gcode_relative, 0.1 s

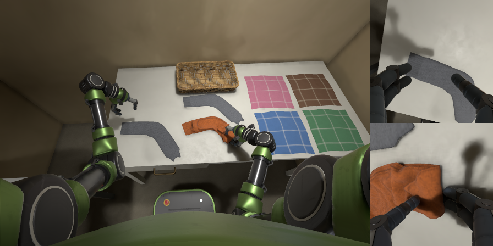R 439 -273 825, 25 19 -95, -76 -57 -32, 40, tips 0 -28 145, 12 28 146, -12 29 146. L 583 280 927, 0 0 -100, 25 -97 0, 65, tips 0 42 146, 12 -40 147, -12 -40 147. Base. Head -3 62. Camera 97 -3 1663, 47 -2 -88, -5 -100 0

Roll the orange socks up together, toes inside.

T1 G91 G1 X0.1 Y0.2 Z-0.7 A0.0 B0.0 C0.0 S40.3
T2 G91 G1 X0.0 Y0.0 Z0.0 A0.0 B0.0 C0.0 S65.2
